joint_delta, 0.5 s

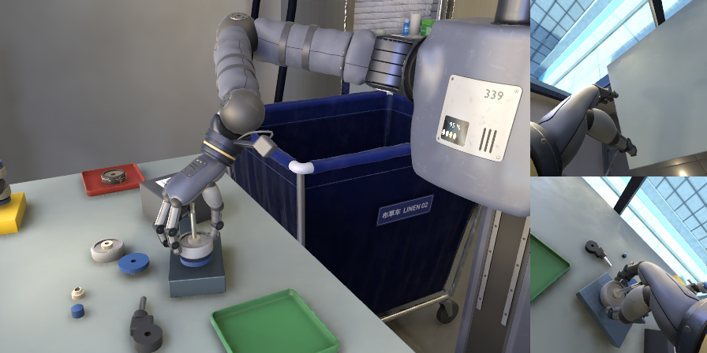R joints 104 52 -115 120 53 -63 80, 524 -193 78, 0 0 -100, 100 1 0, 52, tips 16 13 124, 24 81 126, 6 80 125, -10 43 56, -22 42 51. L joints 41 64 -6 122 67 -103 31, 466 363 229, 0 0 -100, -100 0 0, 96, tips 15 12 123, 21 -106 124, 4 -106 125, -13 -107 122, -28 -104 102. Torso joints 633. Base. Camera 764 430 465, -48 -79 -39, -85 52 -1

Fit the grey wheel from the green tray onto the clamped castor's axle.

R497492503495500498503485t500515499i499491499m500493499r500500500l500500500 L499500500499500501499500 B500500500
